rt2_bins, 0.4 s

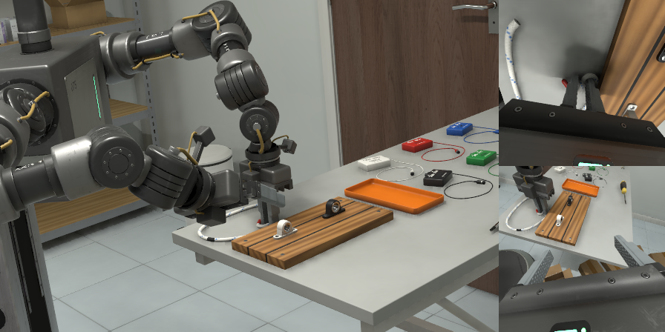R 496 -391 154, 48 70 -53, 88 -38 30, 110. L 498 -91 12, 0 0 -100, 68 -74 0, 15. Camera 659 -1640 620, -12 95 -30, 99 9 -10

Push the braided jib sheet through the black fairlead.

0 128 128 128 128 128 128 0 128 128 128 128 128 128 251
